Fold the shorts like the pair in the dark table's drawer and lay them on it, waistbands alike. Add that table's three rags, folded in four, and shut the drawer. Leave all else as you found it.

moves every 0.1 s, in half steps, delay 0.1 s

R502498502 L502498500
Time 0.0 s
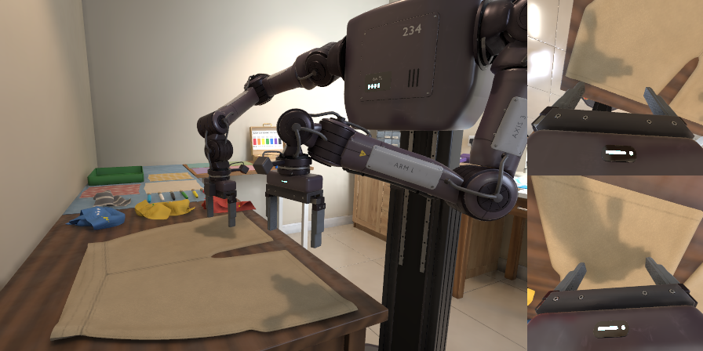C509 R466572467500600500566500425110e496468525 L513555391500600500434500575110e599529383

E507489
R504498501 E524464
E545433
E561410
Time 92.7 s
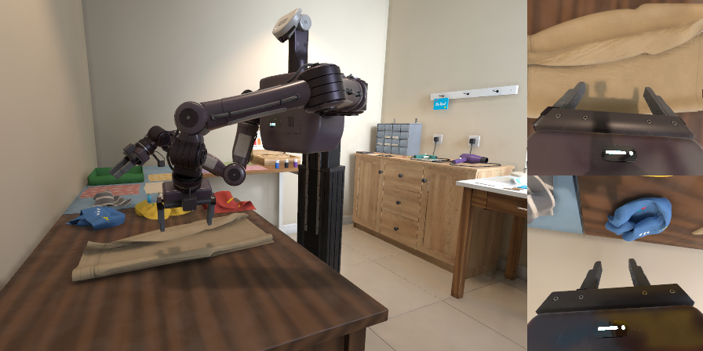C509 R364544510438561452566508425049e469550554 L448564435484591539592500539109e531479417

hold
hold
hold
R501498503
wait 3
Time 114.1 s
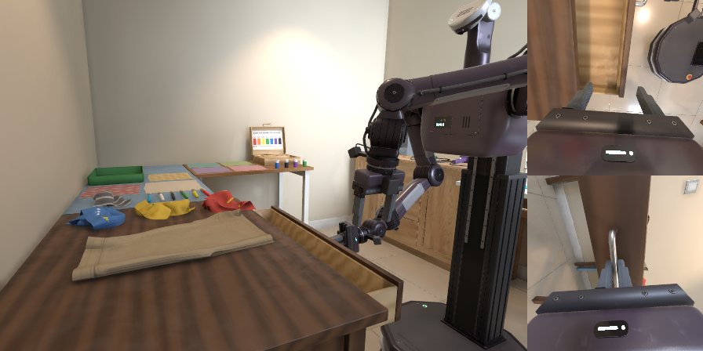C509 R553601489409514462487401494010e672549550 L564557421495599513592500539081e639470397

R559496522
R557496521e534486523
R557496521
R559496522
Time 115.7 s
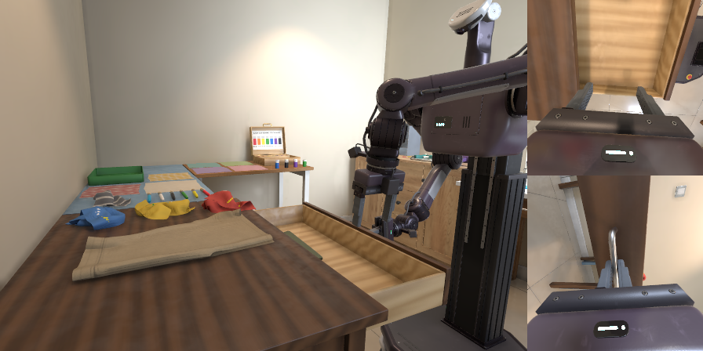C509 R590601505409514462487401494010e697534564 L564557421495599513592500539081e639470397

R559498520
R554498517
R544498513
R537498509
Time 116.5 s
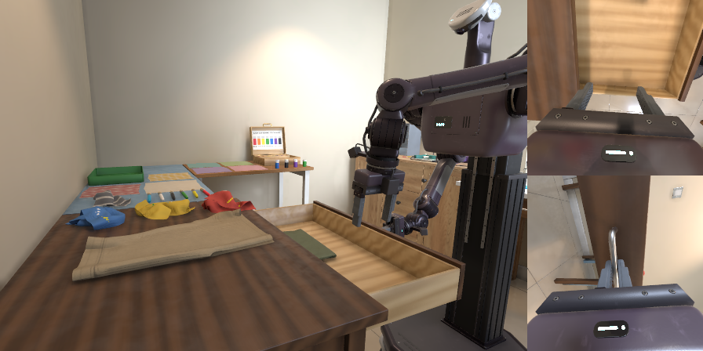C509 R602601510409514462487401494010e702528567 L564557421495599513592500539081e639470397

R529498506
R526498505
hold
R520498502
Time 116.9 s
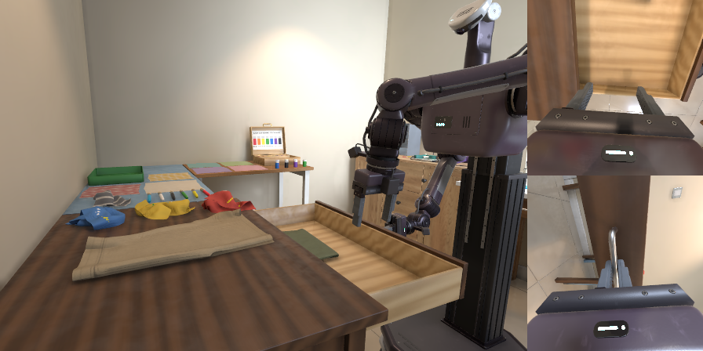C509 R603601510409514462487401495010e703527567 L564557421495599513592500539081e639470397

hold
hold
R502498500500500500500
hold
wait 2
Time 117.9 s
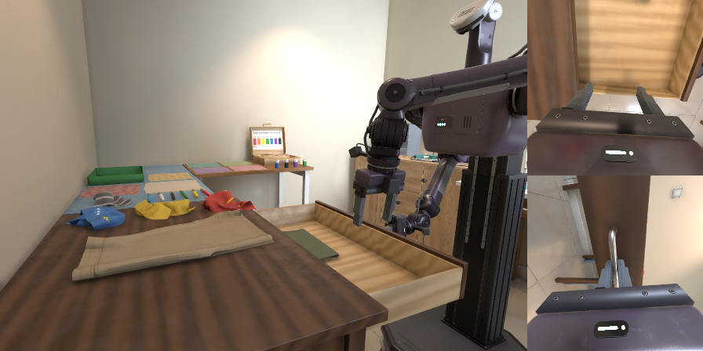C509 R603601510409514462487401494010e703527567 L564557421495599513592500539081e638470397

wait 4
R500500500500500500511
hold
hold
hold
R502500502500500500521
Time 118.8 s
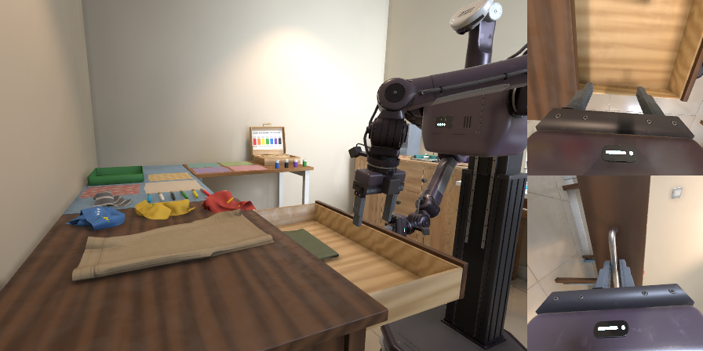C509 R603601510409514462487401494021e703527567 L564557421495599513592500539081e638470397

R502498502
hold
hold
hold
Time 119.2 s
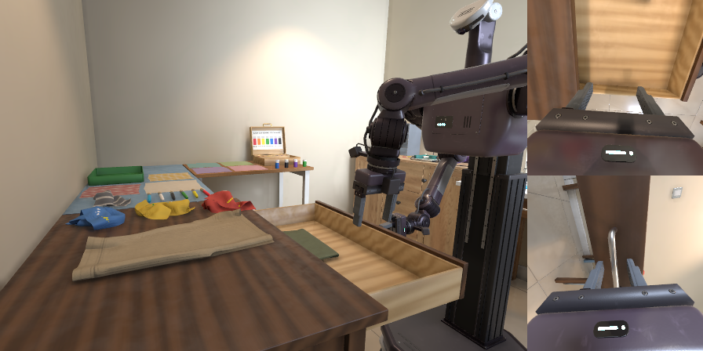C509 R603601510409514462487401494042e703527567 L564557421495599513592500539081e638470397

hold
hold
hold
R502502500
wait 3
R528498512
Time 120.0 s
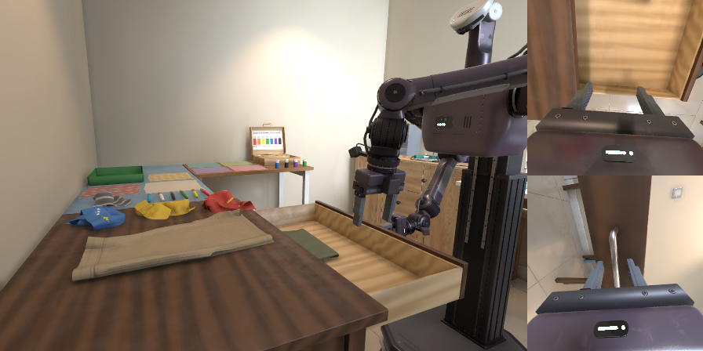C509 R603602510409514462487401494042e703527567 L564557421495599513592500539081e638470397

R555496523
R555492529
R541486532502500500503
R513470537510498500500
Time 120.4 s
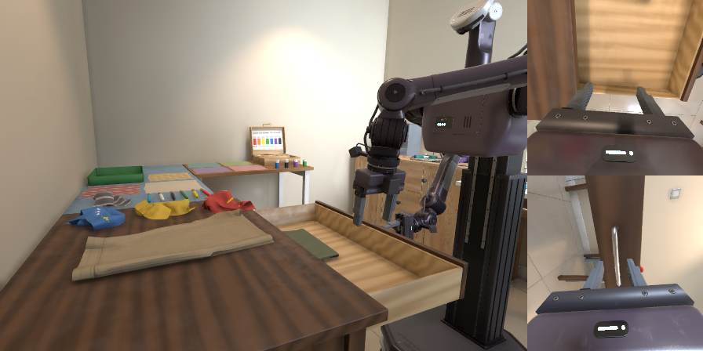C509 R614600516409514462487401494042e707520570 L564557421495599513592500539081e638470397

R490454541518496499505
R480448539518496499500e504462552
R481448535514496501500e471476596
R481448533512498500503e434486630
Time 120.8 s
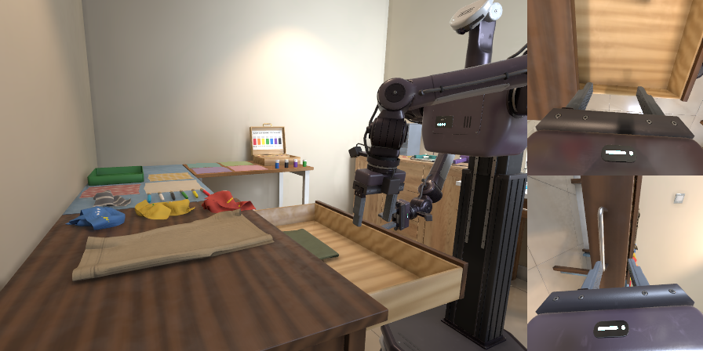C509 R610589524410520461487403480047e707512585 L564557420495599513592500539081e638470397

R481444535515498499500e411484632
R477438534518498500500e402478617
R479446522522496500500e414480585
R485462505524492503500e441486550 L500498498500500500497
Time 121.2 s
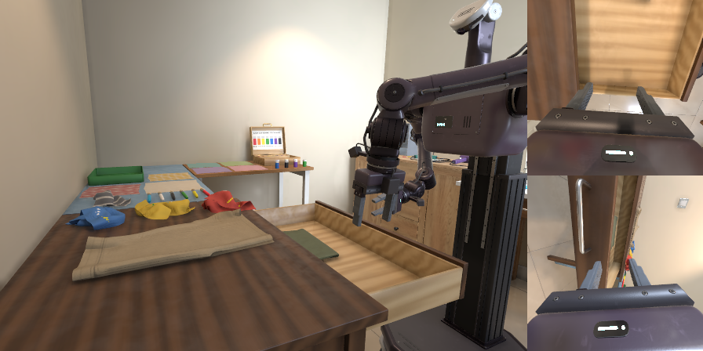C509 R605577531411526462487407467050e687508610 L564557421495599513592500539081e638470397

R485474495524490505500e453496532 L500498498498500502500
R483478491524490505503e448502529 L502496498
R480480490524488503500e444502526 L500496498
R476482487524488503500e443506522 L499498496
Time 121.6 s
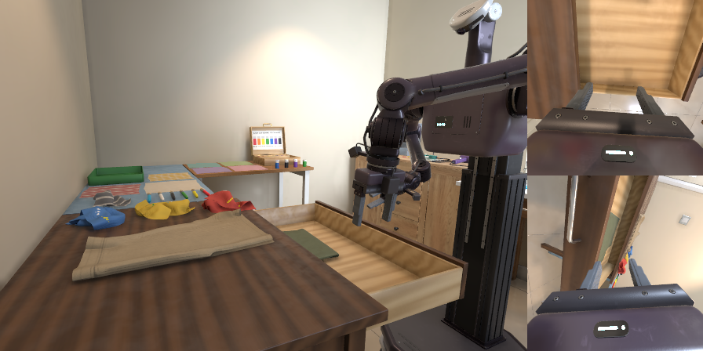C509 R601572529414532460492414449050e675507617 L564557420494599512592501539078e638470397

R472484486524488503500e440510517 L501498496498500500500
R469484484524488503504e438510514 L501496496
R467486483524488503500e439512511 L499496496498500502500
R465488483524488503500e442512507 L499496494
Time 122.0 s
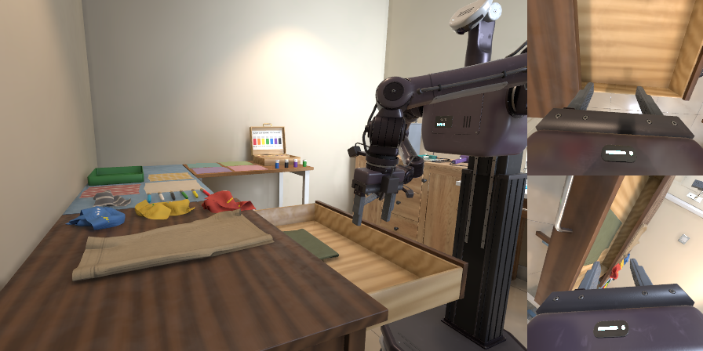C509 R594569525417538458499425434054e662509620 L563556419494599510592502539078e638469398

R463486483524488503500e451512503 L499496494498500502497
R463486481524488503500e464514497 L499494494
R461488480526488503500 L499496494
R459490480524488503503 L497496493498500500500
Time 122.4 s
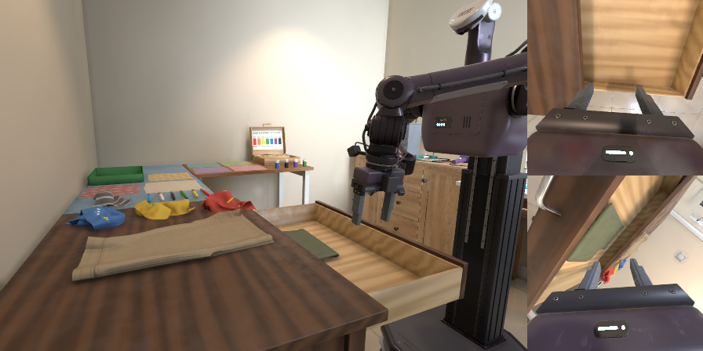C509 R584566521421545459509441419054e653512620 L562556418493599509592503539075e638469398

R457490479524488503500 L497496493
R457490479524488503500 L497494493
R459490478524488503500 L500494492498500502500
R459492478524488501500 L500496492
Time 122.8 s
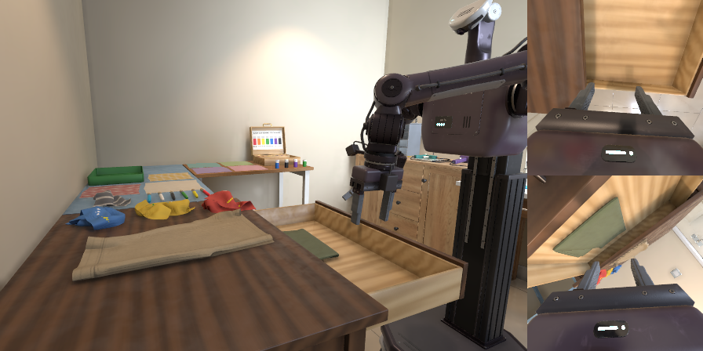C509 R574564516424551461517458411057e647517617 L561555416493599507592504539075e637468399

R459492480524488501500 L499496494498500500497
R459492480524488503500 L497496493498500500500
R461492480524488503500 L497496493
R463492481524486503503 L500494492498500502500
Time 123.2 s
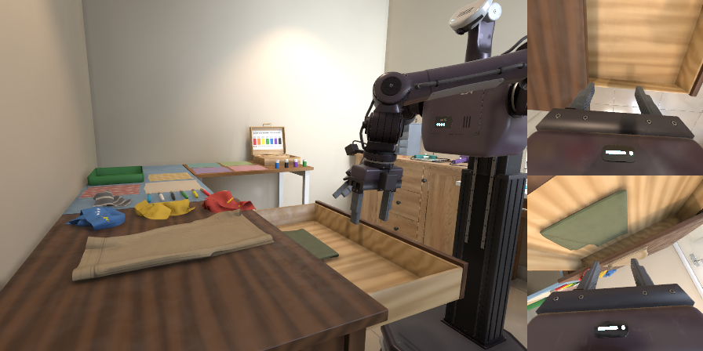C509 R564563512426557464527476407057e639522613 L560554415493600506592504538074e636468399

R465490481524486503500 L500494492
R467490483524488503500e463516479 L499496494
R469490484524488503500 L497496493
R472492484524488501500 L499496494498500502500
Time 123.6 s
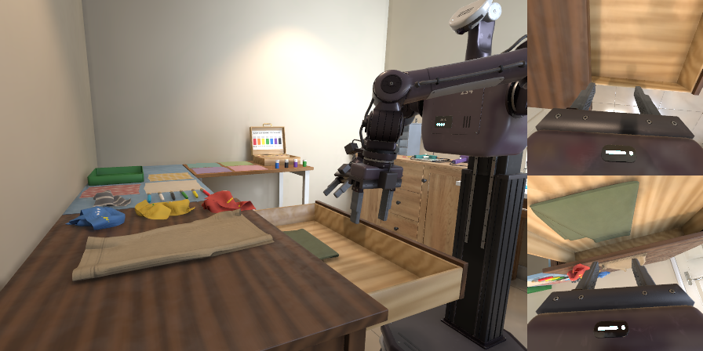C509 R557561508428562468535492407060e632525609 L559554413493600506592505538072e636467400

R484494489516492501500 L501496496
R494496497
hold
hold
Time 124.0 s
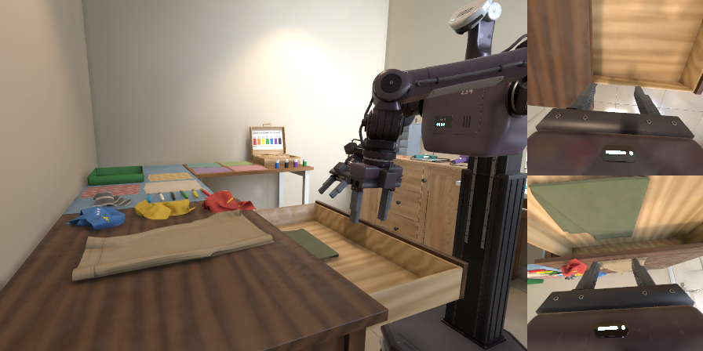C509 R554561507429564470538499408060e630528606 L559553413492600505592506538072e636467400

R504500499
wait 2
L504500499
hold
L502500498
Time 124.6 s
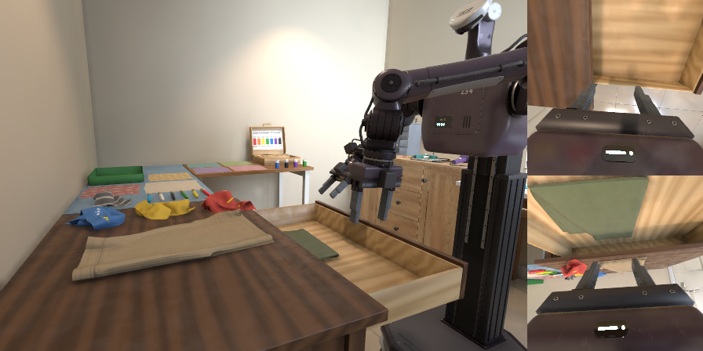C509 R554561507429564470538498408060e630528606 L559553413492600505592505538072e636467400

hold
hold
R484494489508490500500 L502498498
R465492481515480497500 L501496496498498500497
R465492481517478495500 L497496493
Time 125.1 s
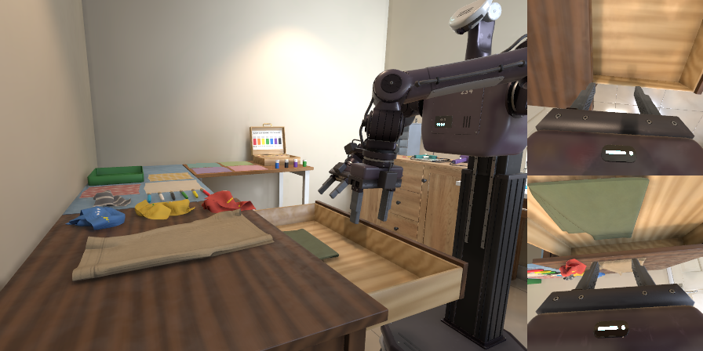C509 R550560505432566468545503411060e631534600 L559553412492600504592506539072e636467400

R477494481515478495500 L497496493
R481492480515478495500 L501496496
R484492479515476497500 L501494494498500502500
R484492477515476497500 L499496494
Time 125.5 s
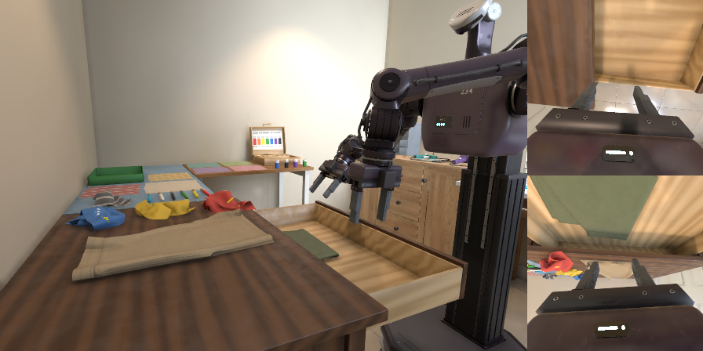C509 R545558501439571466558510419060e629544583 L558553411492600504592506539069e636467400

R484492477515478495500 L499496496
R484492477515478495500 L499496496498500500500
R487490473515476495500e435490438 L499496494
R487488471515476497500e407460486 L499496496
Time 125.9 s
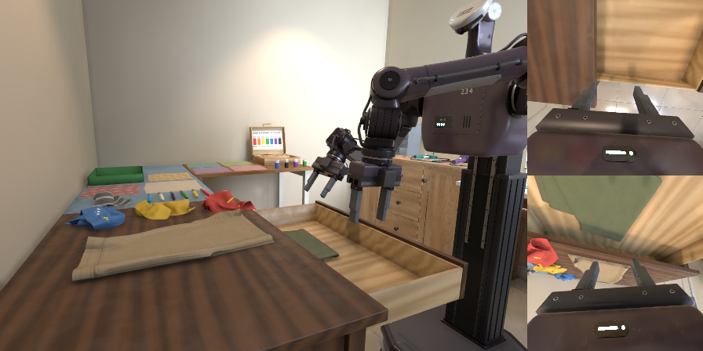C509 R541557495449578464573517434060e618545567 L557552409492600502592506539069e635467401

R487490473515476497503e388428531 L499496496498500502500
R486494479517478495500e393414536 L499496496
R488494479515478495500e413416518 L499494496
R490492476515478495500e428424502 L499496494
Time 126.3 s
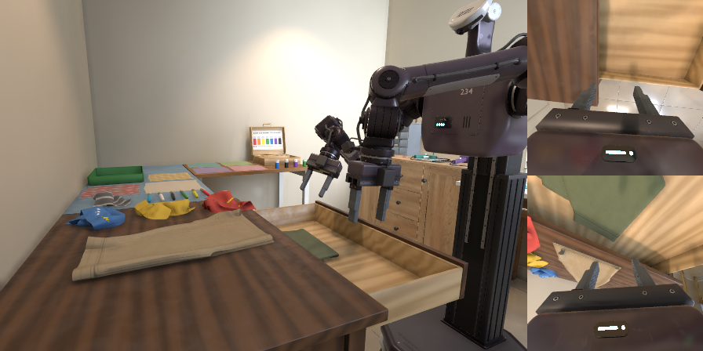C509 R537555489456583465583522448060e596529572 L556552408492600501592507539069e635466402

R491492474515478495503e437430488 L501496494
R491492472515476495500e445434479 L501496496498500502500
R492492470513476496500e452438472 L499496496498500502497
R492490470513478496500e459440468 L499496494
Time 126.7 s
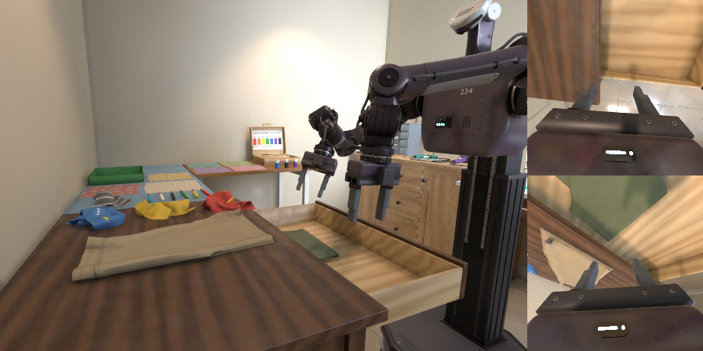C509 R535554483466588468591524466063e584514569 L555551407491600500592508539069e634466402

R494490470515478497500e465442461 L501496494498500500500
R494490468515476497500e468442455 L501496494
R494492468513476494500e473446450 L499498496
R494492468513478494500e478448445 L499496496
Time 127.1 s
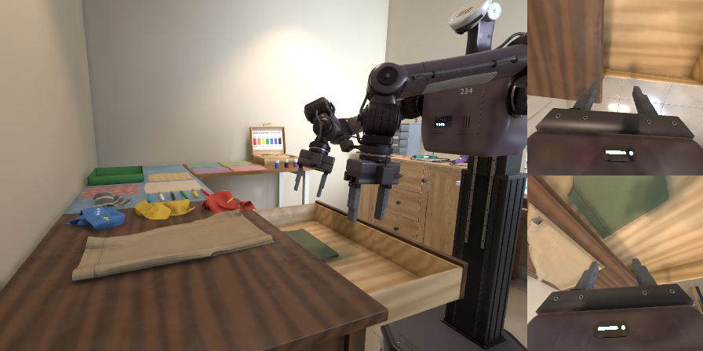C509 R532553476474593473596523486063e577501560 L555550406491600499592508539066e634466403

R496492471515478497500e483448442 L501496494498498502500
R498492469515478497500e488450437 L501496494
R498492469515478497500e493448433 L501496496
R498492469515478497500e499452431 L499496496498500500500
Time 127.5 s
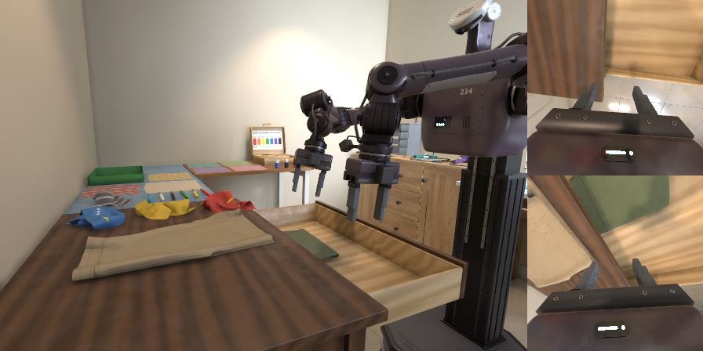C509 R531551469481596480598520505063e574490548 L554550404491600498591509540066e634466403

R498492469513478496500e504454425 L499496496
R498494469513478496500e512460419 L501496496
R500492469515478497500e521460410 L501496496498500502500
R501494472515478497500e528462406 L501496496
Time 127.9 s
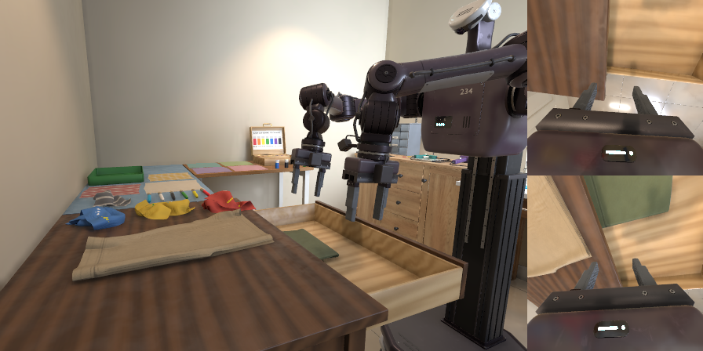C509 R530550462487598488596515524063e576480531 L553549403491600497591510539066e633465404

R501494476513480496500e537470403 L501496496
R501494482509486498500e541484414 L500496498
R502492488506490499500e540490428 L500496500
R504498499
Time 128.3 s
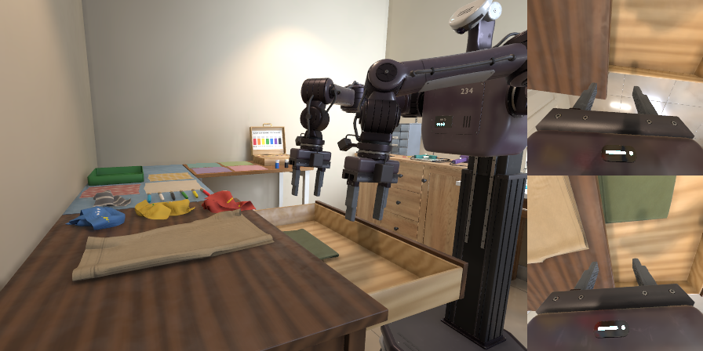C509 R529549456491599495592510538063e583475514 L552549402490599496591510539066e633465405

hold
hold
hold
hold
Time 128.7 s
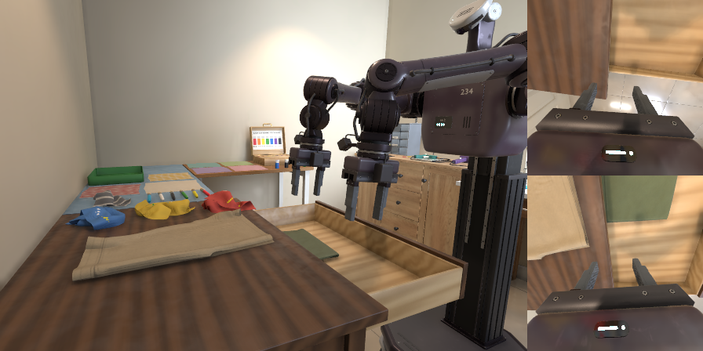C509 R529549456491599496592510539063e584474513 L552549402490599496591510539066e633465405

hold
hold
L505498505
hold
hold
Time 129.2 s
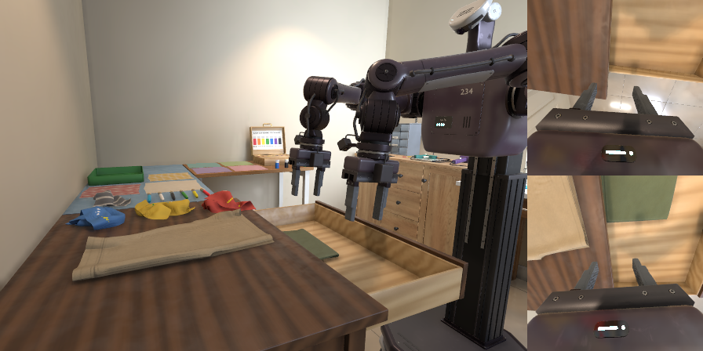C509 R529549455491599496592510539063e584475513 L552549402490599496591510539066e633465404

hold
R505506505 L504506503
R505520505e506524489 L504520503e492524511
R507536505e506542491 L502536502e492542511
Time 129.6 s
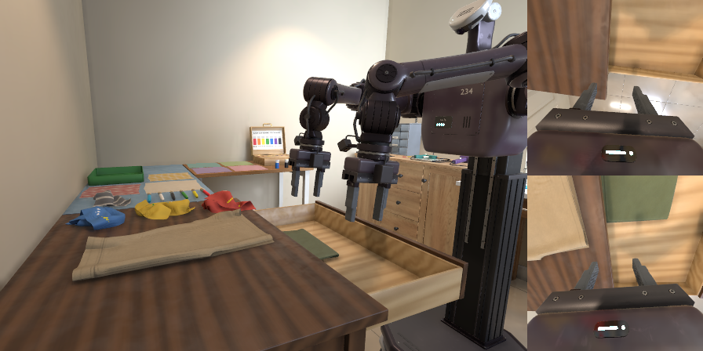C509 R529551455491599496592510539063e585476513 L553551402490599496591510539066e633467404

R505546505e506550491 L502546502e492550509
R505546505e506548491 L502546502e493550507
R507538505e505544493 L504538501e493544507
R507526507e505536493 L506524501e495536507
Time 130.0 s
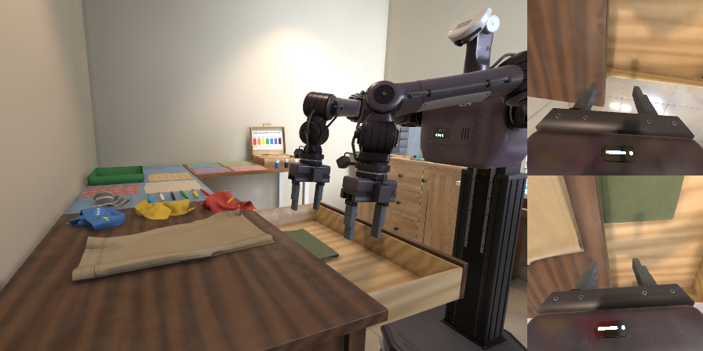C509 R529561455491599496592510539063e584486513 L552562402490599496591510539066e633477405

Re506522491 L504510503
L504500503
R505498505
hold
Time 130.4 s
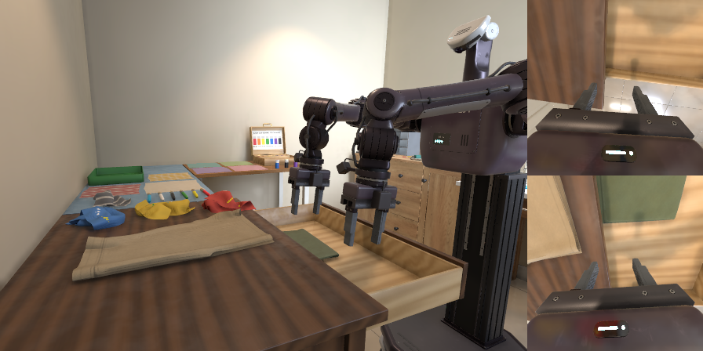C509 R529563455491599496592510539063e585488512 L553563402490599496591510539066e633479404

hold
hold
B503498500
B508494500
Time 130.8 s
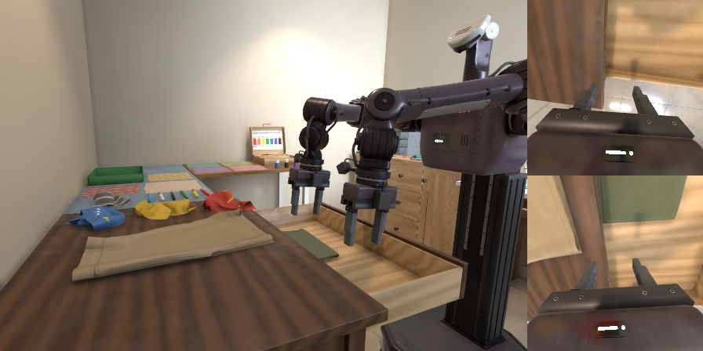C509 R528563455490599496592510539063e584489512 L552563402490599496591511539066e632479405

B514490500
B520487500
B525483499
R503500505500498500500 B530480500
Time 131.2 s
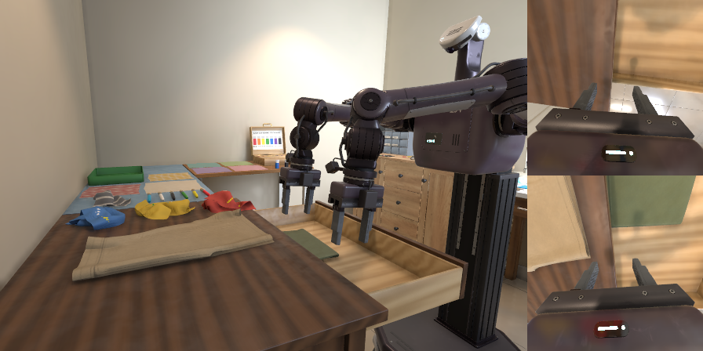C509 R516563458491599496592510539063e575489514 L540563405490599496591510539066e622479407

B534477500
B537475500
B539473500
B541472500
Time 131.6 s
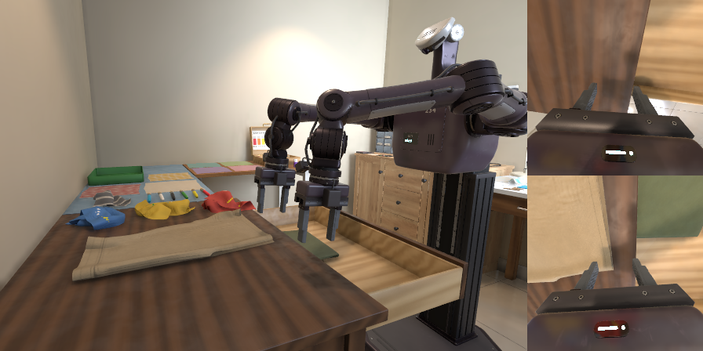C509 R499563461491599496591510540063e555489518 L523563408490599496591510539066e603479411

B543471499
B544470499
B545470500
B544470500
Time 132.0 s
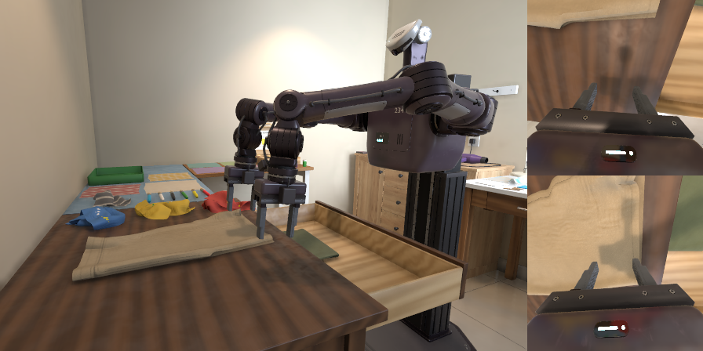C509 R476563466491599496591510540063e532489523 L499563413490599496591510539066e580479415

B542471500
B540472500
B538474499
B535477499
